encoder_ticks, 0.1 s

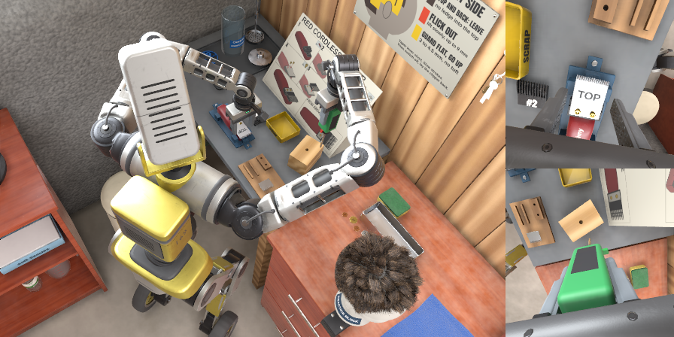R joints 132 39 -121 85 -58 92 -27, 473 -233 280, 0 0 -100, 90 -43 0, 42. L joints 101 18 -109 95 99 -73 -42, 434 38 74, 0 0 -100, -91 42 0, 58. Torso joints 362. Base. Camera -422 -445 1383, 47 24 -85, 52 -85 5
3553,2490,672,3018,1385,3091,1744,42,3193,2257,804,3126,3173,1214,1574,58,362,0,0,2048

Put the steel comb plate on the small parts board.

3554,2490,673,3018,1385,3092,1744,32,3171,2252,793,3121,3152,1231,1583,58,362,0,0,2048
